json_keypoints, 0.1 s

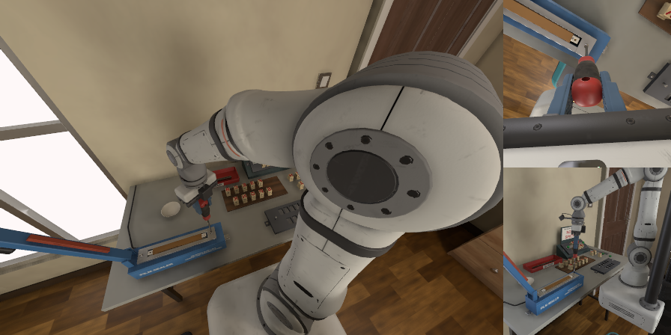R 357 166 262, 0 1 -100, 56 -83 -1, 31. Base. Camera 2 123 724, 70 -24 -67, -33 -94 0
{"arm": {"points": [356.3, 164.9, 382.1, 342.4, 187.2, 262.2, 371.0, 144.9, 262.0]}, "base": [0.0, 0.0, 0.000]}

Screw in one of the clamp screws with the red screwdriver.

{"arm": {"points": [356.6, 165.7, 382.6, 348.5, 171.2, 262.6, 366.7, 162.6, 262.7]}, "base": [0.2, 0.0, 0.000]}
